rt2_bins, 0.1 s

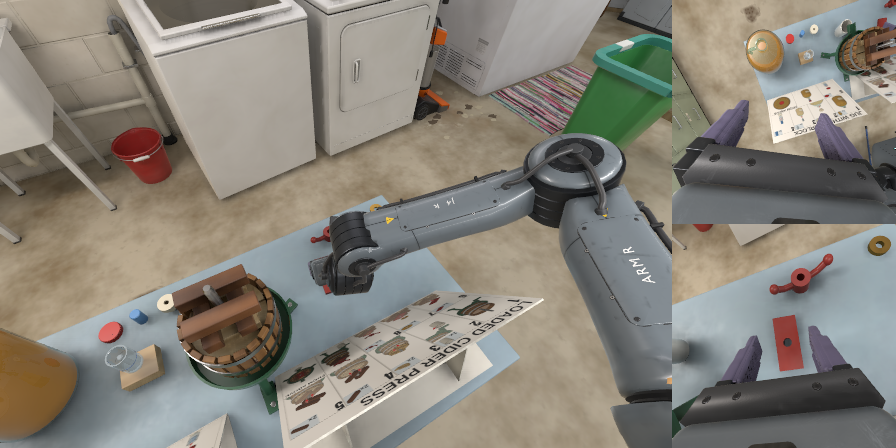R 551 -192 74, 58 -9 -81, -16 -99 0, 67. L 434 442 563, 18 -11 -98, -48 -88 1, 94. Base. Head -29 53. Camera 225 -35 706, 53 -29 -80, -48 -88 0

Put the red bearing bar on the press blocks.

0 130 128 119 128 128 128 74 128 128 128 128 128 128 0 128 128 128 128 128
